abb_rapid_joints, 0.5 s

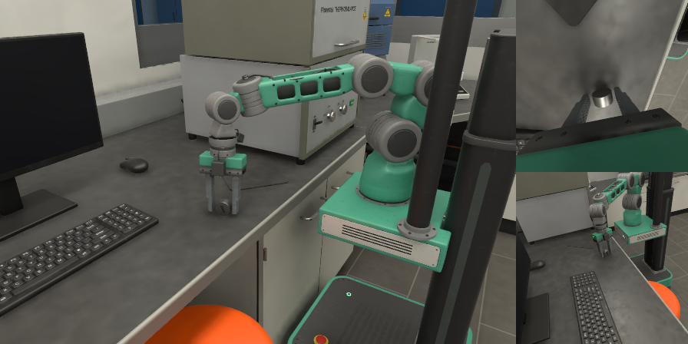R joints -38 -27 96 37 -18 71 -54, 390 323 780, -4 10 -99, -94 -33 0, 55. Torso joints 356. Camera -158 1015 1275, 49 -77 -41, -84 -54 0
MoveAbsJ [-38.1,-26.9,95.9,36.8,-18.4,71.4,-53.9], vmax, fine, tool0;
g_MoveTo 54.5;
Set_torso [355.7];

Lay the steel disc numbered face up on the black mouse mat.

MoveAbsJ [-58.7,-1.0,70.2,41.3,47.6,74.1,-96.3], vmax, fine, tool0;
